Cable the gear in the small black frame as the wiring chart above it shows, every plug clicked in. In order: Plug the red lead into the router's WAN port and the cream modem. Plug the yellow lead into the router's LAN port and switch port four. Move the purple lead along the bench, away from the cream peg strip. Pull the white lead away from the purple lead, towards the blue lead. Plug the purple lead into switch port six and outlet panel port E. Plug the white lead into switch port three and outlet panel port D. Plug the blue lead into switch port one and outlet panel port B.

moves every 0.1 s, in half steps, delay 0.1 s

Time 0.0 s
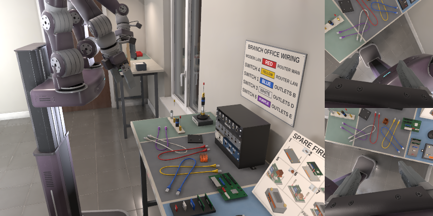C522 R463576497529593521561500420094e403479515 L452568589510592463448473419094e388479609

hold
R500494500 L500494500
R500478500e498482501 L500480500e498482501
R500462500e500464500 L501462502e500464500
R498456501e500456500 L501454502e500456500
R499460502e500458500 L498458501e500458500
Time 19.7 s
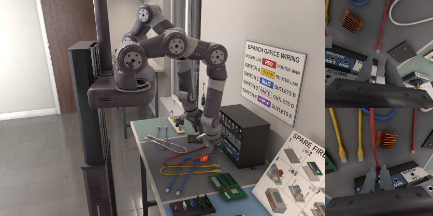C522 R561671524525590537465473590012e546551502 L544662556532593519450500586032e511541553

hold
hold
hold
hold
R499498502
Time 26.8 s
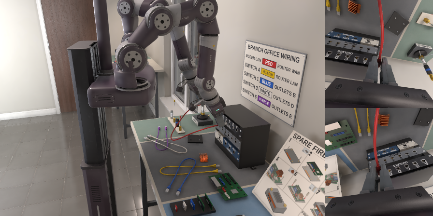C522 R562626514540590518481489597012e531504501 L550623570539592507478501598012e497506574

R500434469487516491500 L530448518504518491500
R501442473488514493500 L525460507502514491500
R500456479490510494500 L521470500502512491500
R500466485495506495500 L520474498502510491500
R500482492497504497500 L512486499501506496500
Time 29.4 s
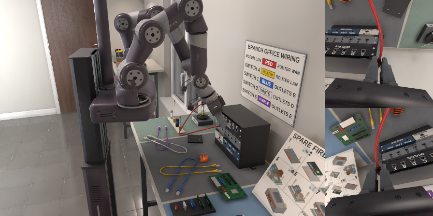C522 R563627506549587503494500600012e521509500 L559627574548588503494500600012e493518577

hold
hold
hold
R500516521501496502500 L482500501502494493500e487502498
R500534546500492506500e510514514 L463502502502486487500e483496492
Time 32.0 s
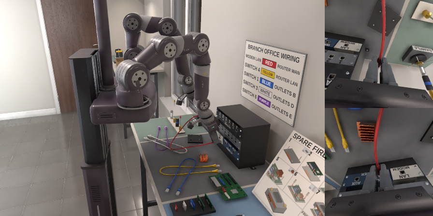C522 R562666539536593509475500597012e532544527 L550649585541590511475500597012e504531579

hold
hold
R499504498501496496500
R504510499504492493500
R506512500504492491500
R504512501504492491500
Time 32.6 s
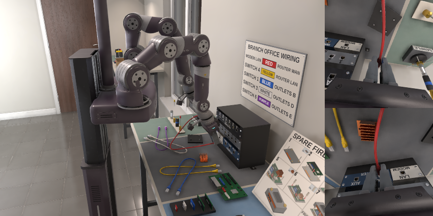C522 R563667539538592511472500596012e533546526 L551649585541590511475500597012e505531579

R504512501504492491500
R504512501504492491500
R504510501504492491500
R507508502502494493500
R511504503503496495500
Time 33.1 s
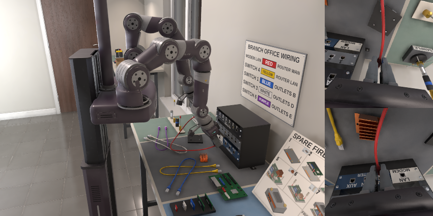C522 R565670540545588517465499594012e534551526 L551649585541590511475500597012e505531579

R513500502
hold
R502498499
hold
hold
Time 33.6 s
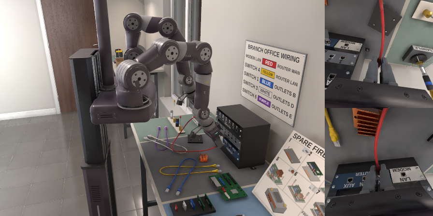C522 R568671540546587519463499593012e535553525 L551650585541590511475500597012e505531579

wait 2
R500500500498498499500
hold
R500498500
R501498498
R503500495
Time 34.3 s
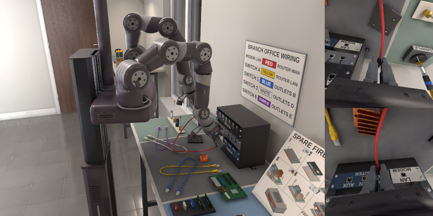C522 R568671540546587518463500593012e535553525 L551649585541590511475500597012e505531579

R501502496
R501502496
R501500496
R501498498501502502500
R500496500498508507500
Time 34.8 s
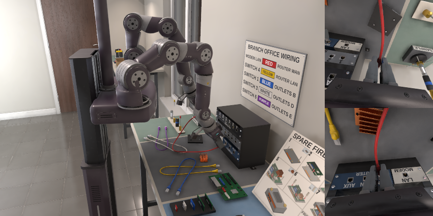C522 R569672540546587518463500593012e535553524 L551649585541590511475500597012e505531579

R501494504496512514500
R500492506494516516500
R498492507496516514500
R497494505498508509500
R498496501501502502500
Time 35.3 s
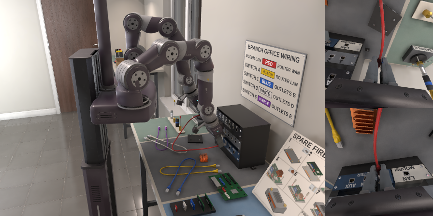C522 R569671541536593510474500597012e535550526 L551650585541590511475500597012e505531579

R498498499
hold
hold
R502498499
R506498500
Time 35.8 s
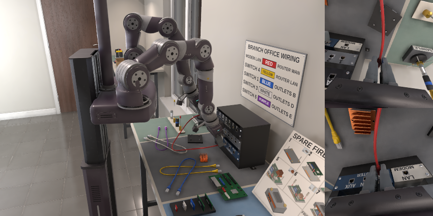C522 R569671541536593510475500597012e535550526 L551649585541590511475500597012e505531579

R511498501
R511498503 L499498498
hold
hold
hold
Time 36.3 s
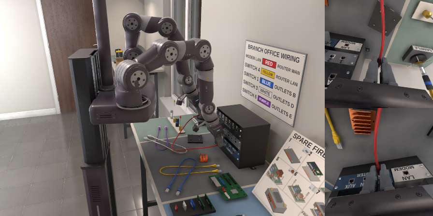C522 R569671541535593509475500597012e535550526 L550649585541590511475500597012e505531579

hold
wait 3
R502498499
R502498499501498496500
R502498499502496493500
R502498501502496493500
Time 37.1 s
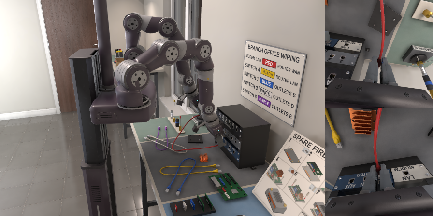C522 R569671541536593510474500597012e535550526 L551649585541590511475500597012e505531579

R502498501502496493500
R502498501502494493500
R502498501502494493500
R502498501502496493500
R502498501502496493500
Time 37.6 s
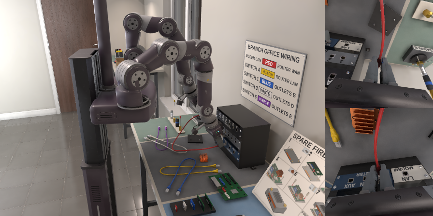C522 R569671541540590513470500595012e535551526 L551649585541590511475500597012e505531579

R502496501502496493500
R502496501503494495500
R502498501502494493500
R500500500502496493500
R498498501501496496500
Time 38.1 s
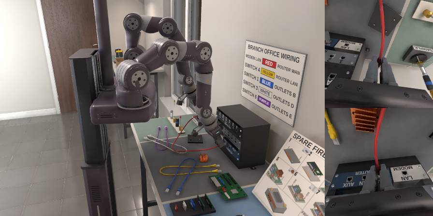C522 R569671541545588517466500594012e535552525 L551649585541590511475500597012e505531579

R496498501501496496500
R496498501503494495500
hold
hold
hold
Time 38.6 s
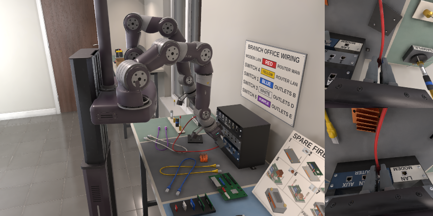C522 R570671541547586519463500593012e535553525 L551649585541590511475500597012e505531579

R492496502
R488496501498498501500
R486496502499498502500
R490496503
R499496502
R504498501
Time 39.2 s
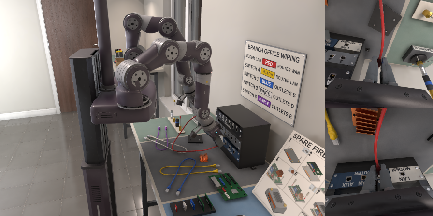C522 R568671541546587519463500593012e534552525 L551649585541590511475500597012e504531579

R504500499
R503502495
R505502495
R503502495
R503502495
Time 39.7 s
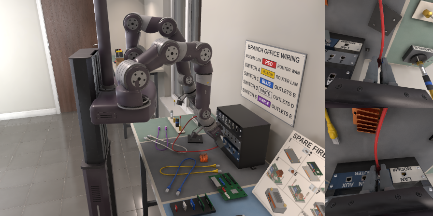C522 R569671541546587519462500593012e535553525 L551649585541590511475500597012e505531579

R502502493
R503500495499506502500
R499498498495512512500
R498496501494516516500
R497496503495516518500
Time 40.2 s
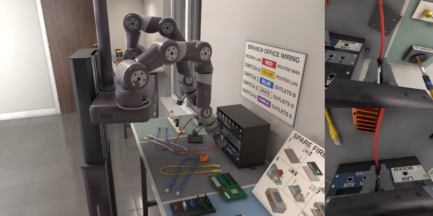C522 R569671540542589515467500595012e535552525 L551649585541590511475500597012e505531579

R497496503496512514500
R496498501498506507500
hold
hold
R500498500
R504498501
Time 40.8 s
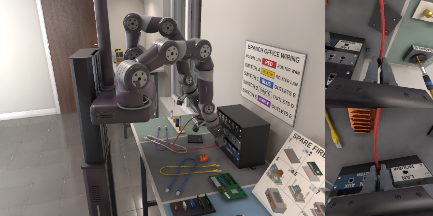C522 R569671541536593510475500597012e535550527 L551649585541590511475500597012e505531579

R509498502
R511498501
R511500501
R509500502
R507498502
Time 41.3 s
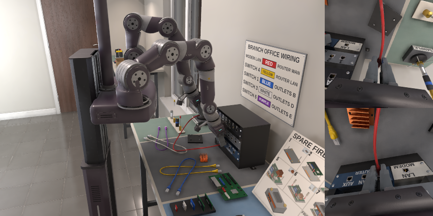C522 R571671542536593510474500597012e535550526 L551649585541590511475500597012e505531579

R504498501
R506500500
R506500500
hold
hold
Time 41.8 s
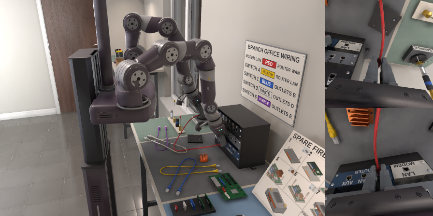C522 R572670542536593509475500597012e536551526 L551649585541590511475500597012e505531579

R502500499500500500500
hold
hold
R500500500501500498500
R499500498
R498500499
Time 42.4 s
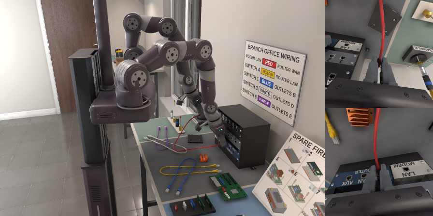C522 R572670542536593509475500597012e535550526 L551649585541590511475500597012e505531579

R495500497500500500500
R491500496
R489500497
hold
hold
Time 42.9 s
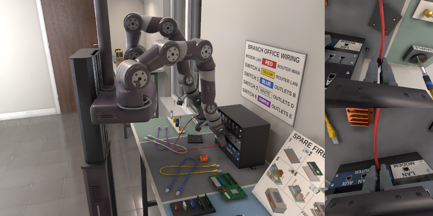C522 R572670542536593510475500597012e535550526 L551650585541590511475500597012e505531579

R496498499500500500500
hold
hold
hold
R498498499
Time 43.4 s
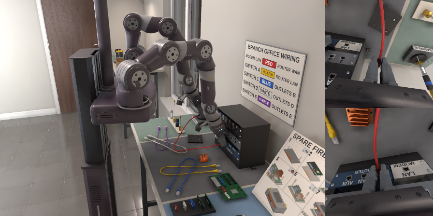C522 R572670542536593510475500597012e535550526 L551649585541590511475500597012e504531579

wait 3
R498498499500500500510
hold
hold
R491486496
R477464494
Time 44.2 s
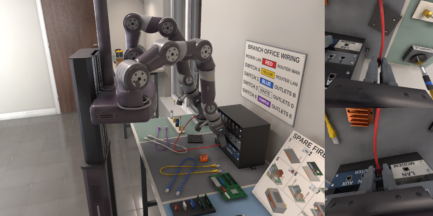C522 R572670542536593510475500597022e535550526 L551649585541590511475500597012e505531579

R471444494
R473432493500500500510
R480424481 L496500480
R486416465499502498500 L499504452499500502500e503508472
R495430439499504496500 L499510423e503512453
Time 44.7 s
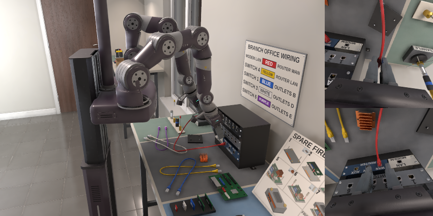C522 R566656540536593510474500597032e531535524 L551650584541590511475500597012e505531578

R507456409496508495500 L501512400497500505500e508514440
R513474390496510495500 L503514399e513514436
R507480386498510494500 L504516412497500503500e517516443
R497480387498510492500 L506522434
R487480389498510492500 L508528456
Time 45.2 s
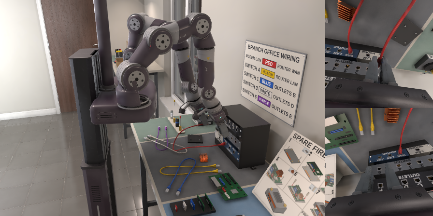C522 R568644516541591506481502598032e531524508 L552654561538592511474500597012e508535563

R476480394500510494500 L512532476498500501500
R467480397502510493500 L516536489
R462484409502510493500 L516536498
R463488429500510494500 L515534502
R467490449501508496500 L511524503
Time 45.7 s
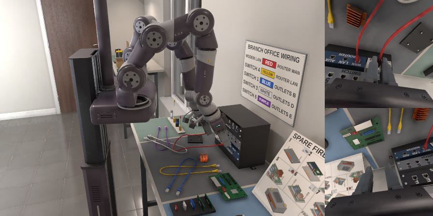C522 R561639486548588504490501599032e529519483 L556664554537592510474500597012e514546558

R471492465501506498500 L505510503
R479494479501504498500 L499500502
hold
hold
hold
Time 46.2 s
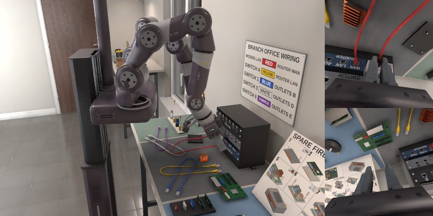C522 R556638479550587503494500600032e527519477 L557666554538592510474500597012e514548558

hold
R498498501
L497498503
R497498503
hold
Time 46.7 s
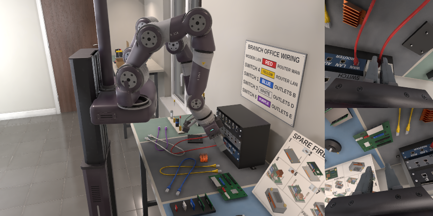C522 R556638479550587503494500600032e527519477 L557666554538592510474500597012e514548558

hold
L499500502
L501506504501504498500
R498498501 L504510505502508493500
L507510504502510491500
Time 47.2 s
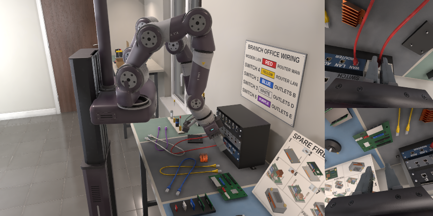C522 R556638480550587503494500600032e527519477 L558667555538592510475500597012e514548558

L507510504501508489500
L505512505501508489500
L505512505501510489500
L507510504502508491500
L507508504502506493500
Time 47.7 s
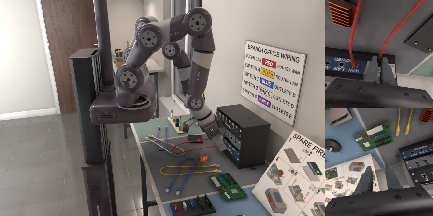C522 R556638479550587503494500600032e527519477 L560671556547588508484500599012e510555561

L510504506501504496500
L512500505
L507498504
hold
hold
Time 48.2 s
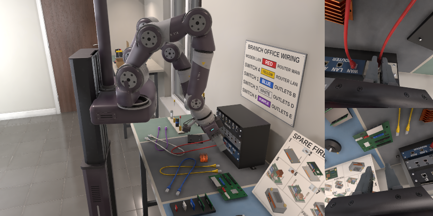C522 R556638480550587503494500600032e527519477 L563672557550586507487500599012e510558562

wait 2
L500498500499500498500
hold
L501498502
L501500502
L501500504
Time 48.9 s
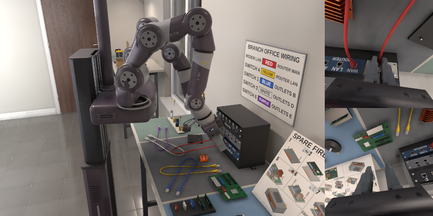C522 R556638480550587503494500600032e527519477 L563672557551586507487500599012e510558562

L502500506
L502502508
hold
L497502505
L497500503499496504500
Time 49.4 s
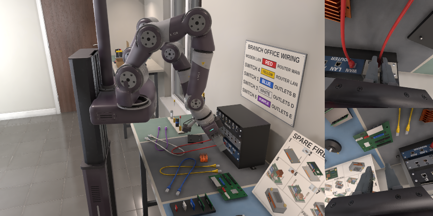C522 R556638479550587503494500600032e527519477 L564672557551586506487500599012e510559563

L499498502499490513500
L498496499499484517500
L498496499497482518500
L498496499496488514500
L496498501498494507500
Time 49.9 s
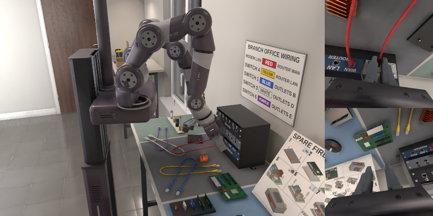C522 R556638479550587503494500600032e527519477 L564672557541591510477500597012e517555560

L496498501
hold
hold
L499498502
L503498503
L507498504
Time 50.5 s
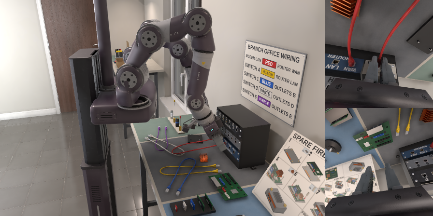C522 R556638479550587503494500600032e527519477 L564672557538592510475500597012e519553560

L509500504500500500500
L507500504
L507500504
L507500504
hold
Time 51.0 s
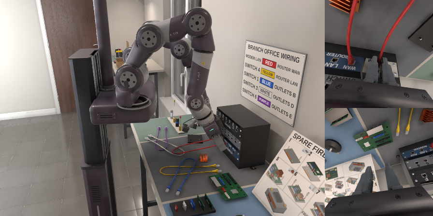C522 R556638479550587503494500600032e527519477 L566672557537592510475500597012e520554560

L501500504
L503500503
L504502505
hold
hold
